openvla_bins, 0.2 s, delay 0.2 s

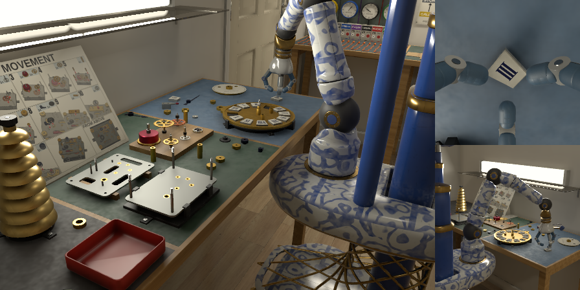R 233 -199 1559, -4 85 52, 82 33 -47, 40, tips 0 -28 133, 24 14 132, -24 13 132. Base. Camera 1269, 2 -91 -41

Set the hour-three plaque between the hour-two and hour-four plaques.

128 128 129 128 130 129 71 128 128 128 128 128 128 128 128 128 128 128 128
